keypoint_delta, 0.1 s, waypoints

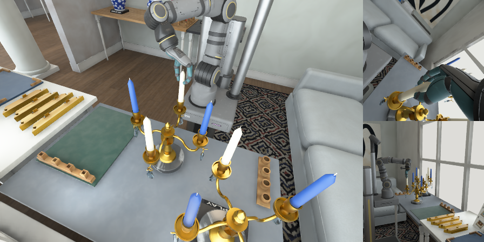R 25 330 555, 1 100 -4, 82 -3 -58, 17, tips 12 24 105, 20 53 106, 5 55 105. Base. Camera 656, 5 70 71, 100 -7 0

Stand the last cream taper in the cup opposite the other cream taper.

R500434500488501507510500491t500493500i500507500m500507500 B500500500
